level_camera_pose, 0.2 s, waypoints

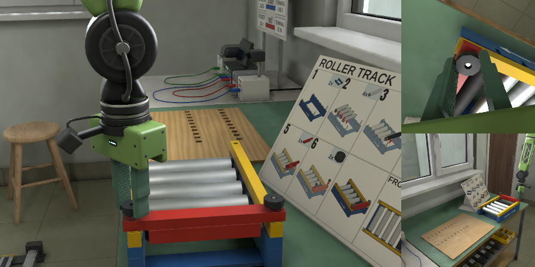R -103 321 592, 0 100 1, -72 -1 69, 29. Base. Camera 434, -1 32 95, 100 2 0
R474580398500600501428499569029 B500500500

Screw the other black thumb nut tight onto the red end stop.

R474580398500600501454499589038
